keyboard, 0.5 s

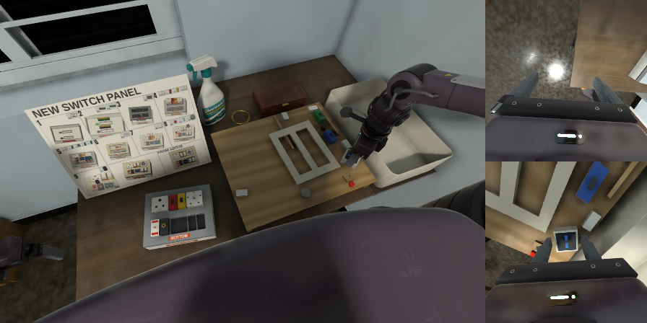R 352 613 372, 0 100 0, 55 1 83, 57. L -490 569 52, 0 100 0, 94 0 34, 110. Base. Head -20 60. Camera 697, 0 87 50, 100 0 0

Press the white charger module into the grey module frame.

R> f4
